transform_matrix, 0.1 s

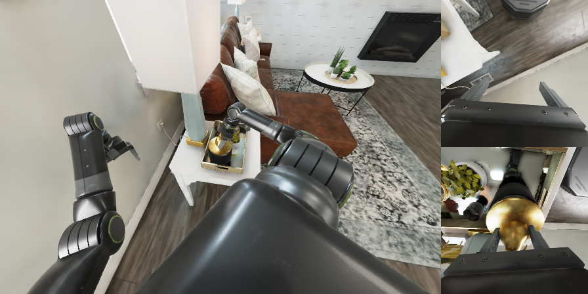R 459 -467 773, 26 22 -94, -64 77 0, 60. L 597 -47 872, 0 0 -100, 0 100 0, 110. Camera 107 -62 1354, 43 -49 -76, -75 -66 0
right matrix: -0.720 -0.643 0.259 0.459 -0.606 0.765 0.217 -0.467 -0.338 -0.001 -0.941 0.773; gripper: 0.060
left matrix: -1.000 -0.001 -0.002 0.597 -0.001 1.000 0.002 -0.047 0.002 0.002 -1.000 0.872; gripper: 0.110

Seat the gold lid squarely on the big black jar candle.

right matrix: -0.720 -0.643 0.261 0.460 -0.606 0.766 0.216 -0.467 -0.339 -0.003 -0.941 0.774; gripper: 0.057
left matrix: -1.000 -0.001 -0.001 0.597 -0.001 1.000 0.001 -0.047 0.001 0.001 -1.000 0.871
